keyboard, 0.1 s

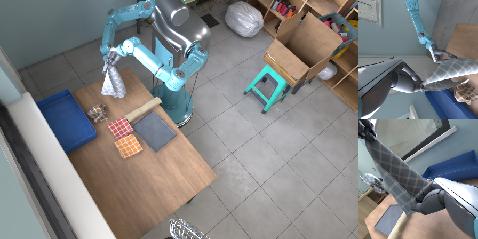R -225 1337 1014, 75 30 -59, -64 9 -76, 0, tips 16 39 125, 24 48 125, 5 48 126. L -234 1135 947, -40 81 -43, 56 -15 -82, 0, tips 13 -41 125, 17 -52 126, 4 -49 124. Base. Camera 1505, 12 87 48, 99 -13 0

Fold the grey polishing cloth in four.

R> a3 r1 w2 i1 j1 L> d1 f1 s3 i1 q2
